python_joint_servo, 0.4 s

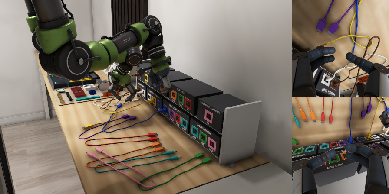R joints -28 6 97 -29 -103 -66, 505 -39 969, 21 25 -95, -5 97 24, 19, tips 0 -18 129, 12 18 131, -12 18 131. L joints -9 4 79 -26 -111 -36, 445 218 845, 10 4 -99, -73 69 -4, 23, tips 0 21 129, 12 -19 130, -12 -20 131. Torso joints 782. Base. Camera 58 -876 1305, 39 85 -36, 91 -42 0
right.servo_j([-0.482, 0.108, 1.697, -0.510, -1.802, -1.160])
right.gripper.move(0.019)
right.move_thumb(0.000, -0.018, 0.129)
right.move_index(0.012, 0.018, 0.131)
right.move_middle(-0.012, 0.018, 0.131)
left.servo_j([-0.153, 0.065, 1.379, -0.450, -1.932, -0.622])
left.gripper.move(0.023)
left.move_thumb(0.000, 0.021, 0.129)
left.move_index(0.012, -0.019, 0.130)
left.move_middle(-0.012, -0.020, 0.131)
torso.move(0.782)
base.move(0.000, 0.000, 0.000)

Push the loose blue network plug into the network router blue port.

right.servo_j([-0.482, 0.107, 1.699, -0.510, -1.803, -1.159])
right.move_thumb(0.000, -0.019, 0.129)
left.servo_j([-0.100, 0.150, 1.123, -0.434, -1.822, -0.589])
left.move_index(0.012, -0.020, 0.130)
left.move_middle(-0.012, -0.019, 0.131)
